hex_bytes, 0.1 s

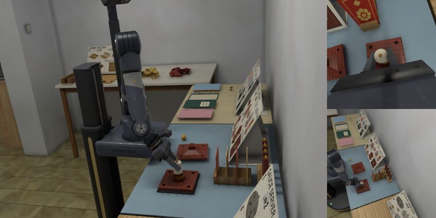R -5 690 1220, 63 77 -11, -16 -1 -99, 34. Base. Camera 777, -3 34 94, 100 10 0

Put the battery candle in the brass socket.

7F27F380B800800800FED800800800
